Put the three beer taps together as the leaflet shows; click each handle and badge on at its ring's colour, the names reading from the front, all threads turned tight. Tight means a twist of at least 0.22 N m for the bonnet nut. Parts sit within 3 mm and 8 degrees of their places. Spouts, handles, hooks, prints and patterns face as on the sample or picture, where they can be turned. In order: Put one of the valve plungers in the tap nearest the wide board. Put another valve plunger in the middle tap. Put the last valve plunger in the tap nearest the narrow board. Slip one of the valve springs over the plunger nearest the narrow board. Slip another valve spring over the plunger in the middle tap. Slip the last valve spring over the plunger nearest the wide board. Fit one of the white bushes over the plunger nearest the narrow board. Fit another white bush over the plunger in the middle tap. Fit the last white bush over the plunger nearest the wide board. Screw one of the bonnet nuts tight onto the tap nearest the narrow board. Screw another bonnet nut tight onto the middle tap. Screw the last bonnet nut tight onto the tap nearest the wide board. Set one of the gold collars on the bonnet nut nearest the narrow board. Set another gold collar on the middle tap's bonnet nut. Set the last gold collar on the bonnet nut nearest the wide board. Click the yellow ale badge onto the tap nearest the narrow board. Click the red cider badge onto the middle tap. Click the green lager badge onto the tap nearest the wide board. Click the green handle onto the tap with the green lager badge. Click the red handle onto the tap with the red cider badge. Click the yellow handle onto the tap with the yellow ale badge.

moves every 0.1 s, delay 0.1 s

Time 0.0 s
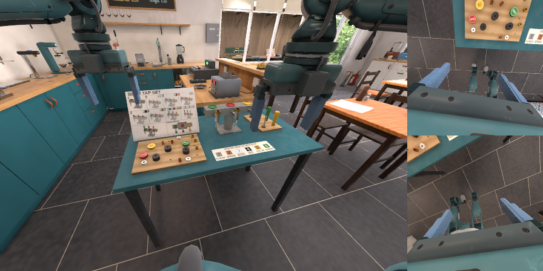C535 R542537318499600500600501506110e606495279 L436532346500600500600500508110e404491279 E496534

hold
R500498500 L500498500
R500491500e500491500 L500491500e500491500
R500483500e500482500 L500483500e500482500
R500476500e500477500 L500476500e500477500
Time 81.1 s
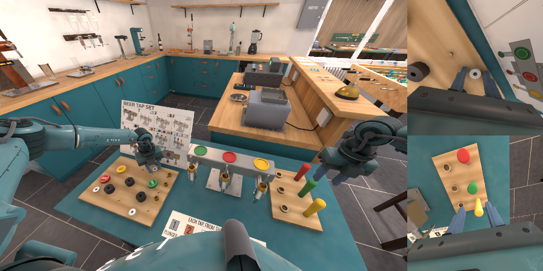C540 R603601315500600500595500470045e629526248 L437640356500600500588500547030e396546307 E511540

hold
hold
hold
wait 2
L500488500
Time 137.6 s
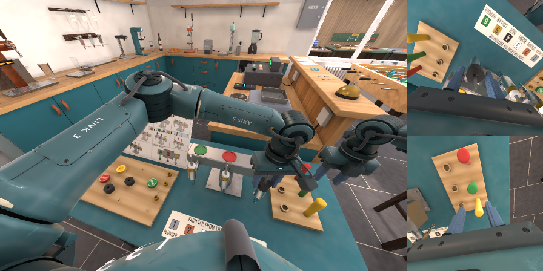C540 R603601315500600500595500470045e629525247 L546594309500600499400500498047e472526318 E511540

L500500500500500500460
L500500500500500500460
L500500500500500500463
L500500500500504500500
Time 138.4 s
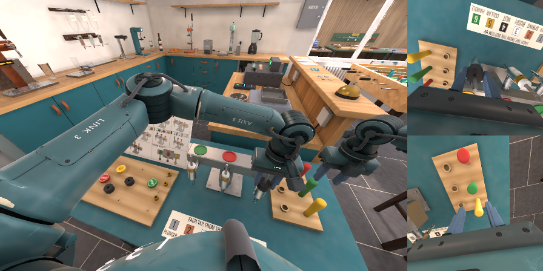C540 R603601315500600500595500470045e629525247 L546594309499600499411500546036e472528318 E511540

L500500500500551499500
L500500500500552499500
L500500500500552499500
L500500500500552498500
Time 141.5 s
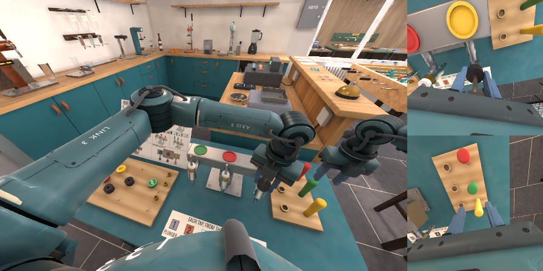C540 R603601315500600500595500470045e629525247 L546594309499600500573500431036e472534319 E511540

hold
hold
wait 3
L500497500500502499514
hold
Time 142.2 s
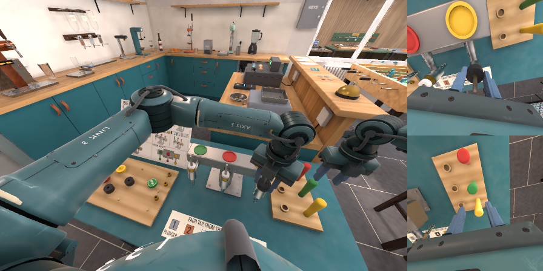C540 R603601315500600500595500470045e629525247 L546594308499600500572500430036e472534319 E511540

hold
hold
L499494500
L499482500
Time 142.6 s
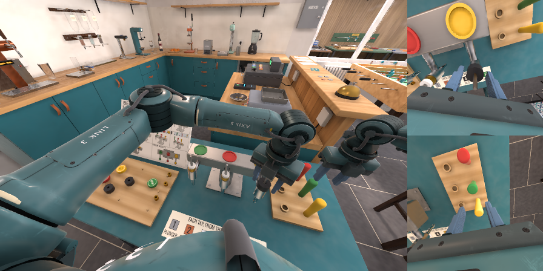C540 R603601315500600500595500470045e629525247 L546593309500600500571500429050e471533319 E511540

L495469501500496501500e496480500
L488459503500491501500
L477459505500487500500
R500500500 L464466508500484500500
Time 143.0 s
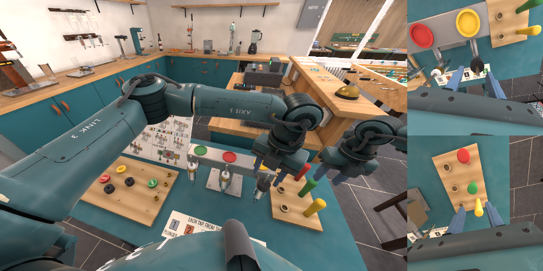C540 R603601315500600500595500470045e629526248 L542579309500600500577500436050e466525320 E511540

L454478510499482500500
L449487512499480501500
L447495512500478501500
L447500511500477501500
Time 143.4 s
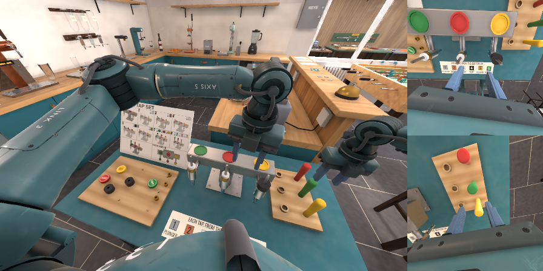C540 R603601315500600500595500470045e629526247 L523571314500600500591500459050e445521323 E511540

L446504511500476500500
L447507512499475500500e446503492
L447509512499474501500e447502488
L447509511500474501500
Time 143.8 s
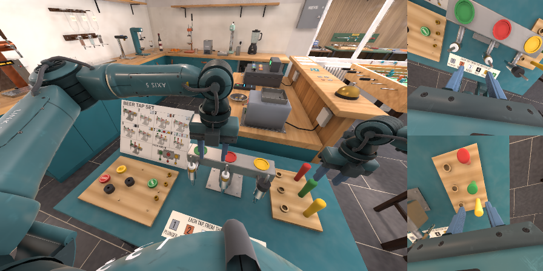C540 R603601315500600500595500470045e629526247 L500572319501600500600499495050e422522320 E511540

L447510511500473501500
L448510511500473501500
L448510512500472501500
L448510512500472501500
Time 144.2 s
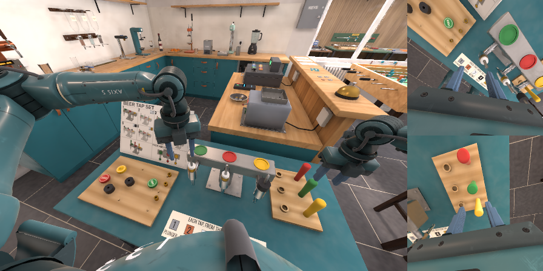C540 R603601315500600500595500470045e629526247 L477577324500600500594500534050e400526310 E511540

L448510512500472501500
L448511511500473500500
L448512512500473500500e468506466
L449515511500474501500
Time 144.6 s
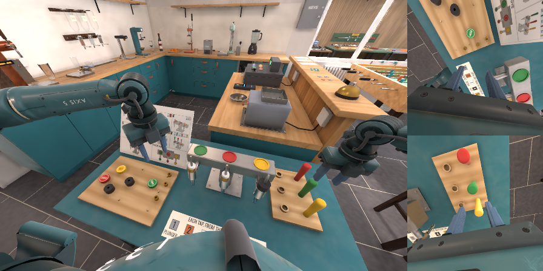C540 R603601315500600500595500470045e629526247 L454581329501600500572500569050e384530296 E511540

L450518511500474501500
L452522511500475500500
L454526511500476500500
L457532509500477501500
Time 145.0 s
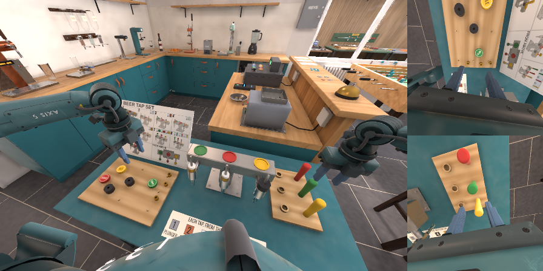C540 R603601315500600500595500470045e629526247 L433590333501600500541500591050e375535283 E511540

L463537508500479501500
L468542507500480500500
L474546506500482500500
L481549504501483501500
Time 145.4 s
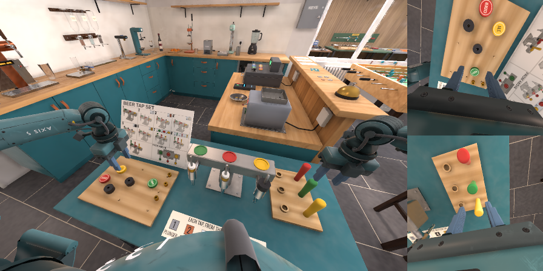C540 R603601315500600500595500470045e629526247 L417607337501600499510501599050e373538278 E511540

L489547502501486501500
L495538501500491500500
L499525500500495500500
L500511500
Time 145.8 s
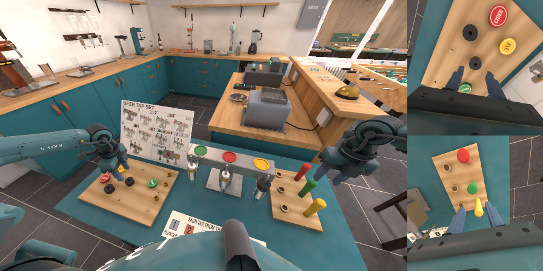C540 R603601315500600500595500470045e629526247 L413625338500600499492501600050e374541281 E511540

hold
hold
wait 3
L501501500
hold
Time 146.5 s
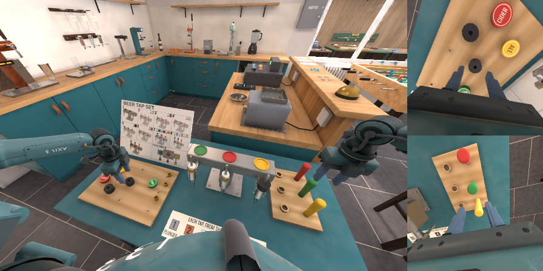C540 R603601315500600500595500470045e629526247 L413626338500600500491500600050e374542281 E511540

hold
hold
L500508501
L501516501e504501508
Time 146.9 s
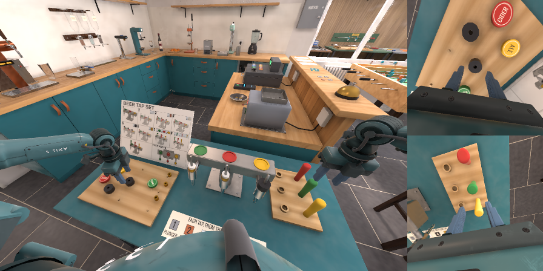C540 R603601315500600500595500470045e629526248 L413628338500600500491500600050e375542282 E511540

L501521500
L500521500
L500518499
L500514500
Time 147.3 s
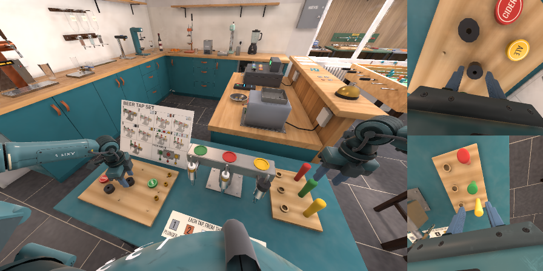C540 R603601315500600500595500470045e629526247 L413636338500600500492500600050e377544285 E511540

hold
L500502500
L500500500
L500500500500500500460
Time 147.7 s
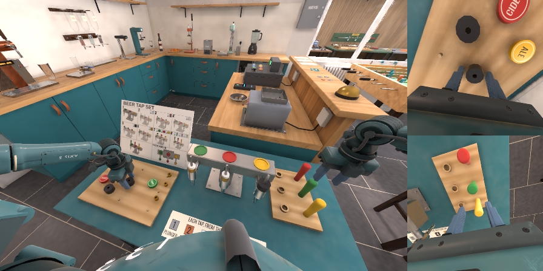C540 R603601315500600500595500470045e629526247 L413638338500600500492500600050e377544286 E511540

L500500500500500500460
L500500500500500500460
L500500500500500500490
L500500500500500500490
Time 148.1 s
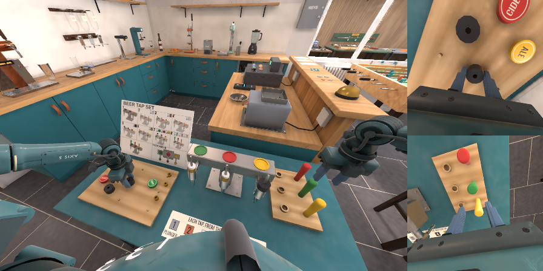C540 R603601315500600500595500470045e629526247 L413638338500600500492500600036e377544286 E511540

L500500500500500500490
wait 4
L500488500500498500500
L501474500500495500500
L506459499500489500500
L511451498500482500500
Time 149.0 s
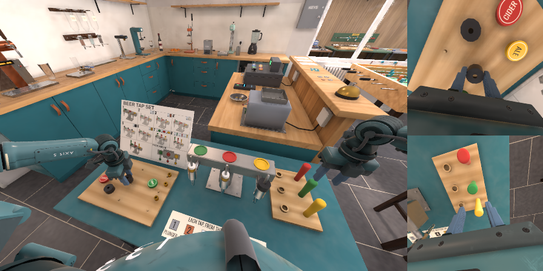C540 R603601315500600500595500470045e629526247 L414628338500600500483500599036e375542282 E511540

L519448497500477500500
L526451495499474500500
L532455494499471500500
L536459493500469500500e506491514
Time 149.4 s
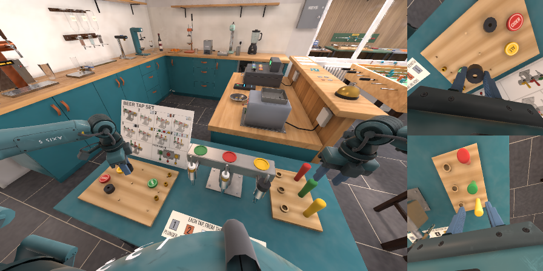C540 R603601315500600500595500470045e629526247 L423609336500600500453500588036e374539281 E511540

Re500500500 L541463492500467500500e511489519
L544466491499465500500
L547470491499463500500
L548472491500462500500
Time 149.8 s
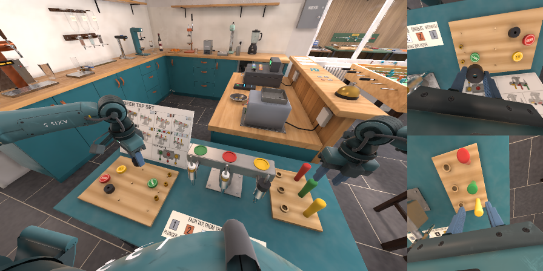C540 R603601315500600500595500470045e629526247 L443592332500600500413500549036e380534291 E511540

L549475490500462500500
L550476490499461500500e532485533
L550478490499461500500e534482531
L550478491500462500500e538481529
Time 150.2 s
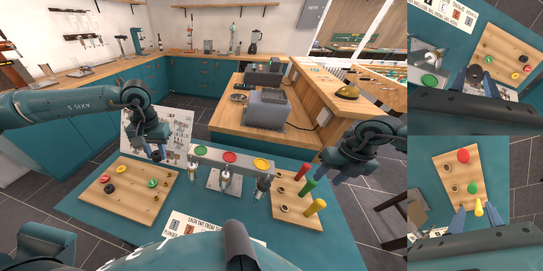C540 R603601315500600500595500470045e629526247 L462583328500600500400500502036e390530302 E511540

L551479490500463500500
L552479490500463500500
L552481490500465500500
L552482490500468500500
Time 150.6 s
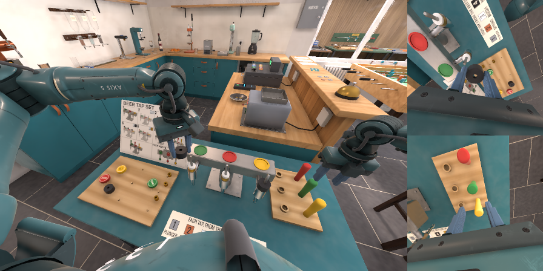C540 R603601315500600500595500470045e629526247 L487573323499600500417499445036e413520316 E511540

L553485490500470499500
L554489490500472499500
L549497490500476500500
L542506491500481500500e541493503
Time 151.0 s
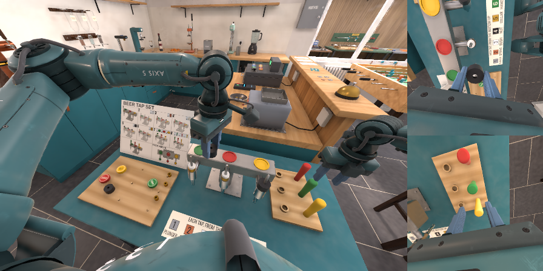C540 R603601315500600500595500470045e629526247 L509568319499600500445500416036e435514320 E511540

L528516495500487499500
L513520498500492499500
L504515499500496499500
hold
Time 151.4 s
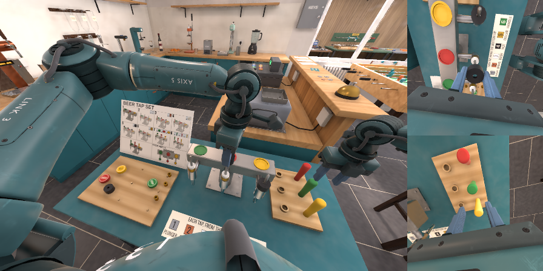C540 R603601315500600500595500470045e629526247 L517574317500600500457500410036e443515321 E511540

hold
hold
L499504501
L499509501
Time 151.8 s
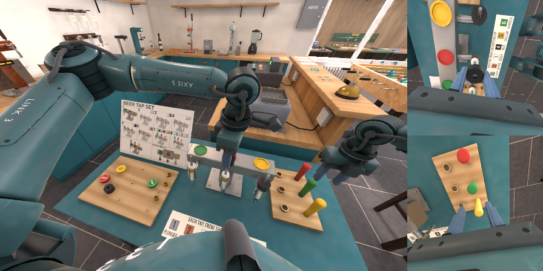C540 R603601315500600500595500470045e629526247 L517575317500600500457500410036e442516321 E511540

L500509500
L500507500
L500509500
L500514500
